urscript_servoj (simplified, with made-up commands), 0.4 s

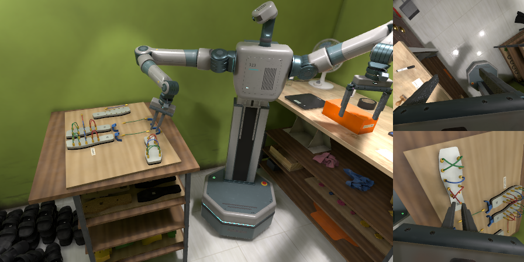R joints 65 92 -82 135 65 -93 41, 345 -553 128, -1 -35 -94, 8 -93 35, 18. L joints -21 128 28 117 122 -76 39, 472 381 370, 0 0 -100, 0 -100 0, 128. Torso joints 735. Base. Camera 1527 -204 833, -86 -9 -51, -12 99 4
right: servoj([1.1401, 1.6046, -1.4257, 2.3577, 1.1279, -1.6199, 0.7201])
right: rq_move(219)
left: servoj([-0.3705, 2.2269, 0.4813, 2.0485, 2.1301, -1.3246, 0.6878])
left: rq_move(0)
set_torso([0.735])
set_base([0.000, 0.000, 0.0000])

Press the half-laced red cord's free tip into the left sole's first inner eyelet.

right: servoj([1.1336, 1.6675, -1.4015, 2.3291, 1.1910, -1.5546, 0.3023])
